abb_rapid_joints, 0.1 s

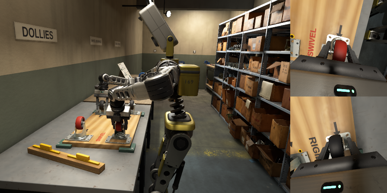R joints 51 35 -50 91 -108 91 -47, 481 -142 68, 0 32 -95, 100 -1 0, 52. L joints 82 85 -102 134 -87 59 -47, 283 228 82, -1 -41 -91, -100 3 0, 49. Torso joints 465. Base. Camera 98 1209 470, 6 -97 -22, -100 -7 3
T_ROB_R: MoveAbsJ [50.9,34.7,-49.6,90.8,-108.4,91.1,-47.2], vmax, fine, tool0;
T_ROB_R: g_MoveTo 52.0;
T_ROB_L: MoveAbsJ [81.7,84.8,-102.2,134.1,-87.2,58.5,-47.3], vmax, fine, tool0;
T_ROB_L: g_MoveTo 49.0;
Set_torso [464.6];
Set_base [0.0,0.0,0.0];

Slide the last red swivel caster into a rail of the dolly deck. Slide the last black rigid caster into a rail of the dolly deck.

T_ROB_R: MoveAbsJ [50.1,37.7,-48.5,91.1,-106.7,91.1,-49.5], vmax, fine, tool0;
T_ROB_R: g_MoveTo 41.5;
T_ROB_L: MoveAbsJ [81.6,88.7,-101.4,132.2,-84.0,60.0,-53.7], vmax, fine, tool0;
T_ROB_L: g_MoveTo 39.0;
Set_base [-0.2,0.0,0.0];
